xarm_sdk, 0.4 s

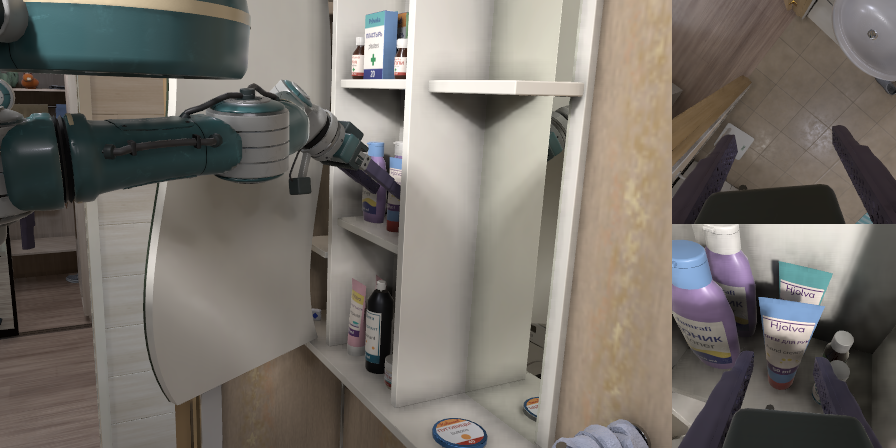R 589 -383 317, 71 -44 -56, -52 -85 0, 50. L 389 199 218, 0 0 -100, 0 -100 0, 80. Camera -344 -638 473, 92 33 -22, 34 -94 2
right.set_servo_cartesian([588.8, -382.6, 317.3, 179.8, -56.0, -31.5])
right.set_gripper_position(531)
left.set_servo_cartesian([389.1, 198.9, 218.0, -180.0, 0.0, 0.0])
left.set_gripper_position(850)

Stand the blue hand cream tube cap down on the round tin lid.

right.set_servo_cartesian([620.4, -401.3, 317.6, 180.0, -56.5, -31.0])
